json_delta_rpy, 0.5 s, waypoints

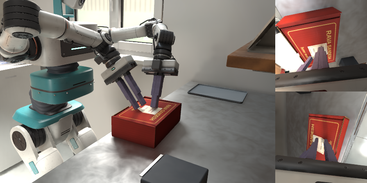R 493 -83 99, 61 2 -79, -79 -1 -61, 22. L 532 -39 91, 10 -47 -88, 99 2 10, 0. Base. Camera 880 -791 404, -46 83 -30, 87 49 3

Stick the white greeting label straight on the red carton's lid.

{"right": {"position": {"x": -17.7, "y": -72.7, "z": 38.5}, "rotation": {"roll": -0.5, "pitch": 0.2, "yaw": 8.3}, "grip": 0.39}, "left": {"position": {"x": 0.2, "y": -21.6, "z": 1.7}, "rotation": {"roll": 0.2, "pitch": 0.1, "yaw": 0.0}, "grip": 0.01}, "base": {"forward": 0.0, "left": -0.1, "turn_left": 0.0}}
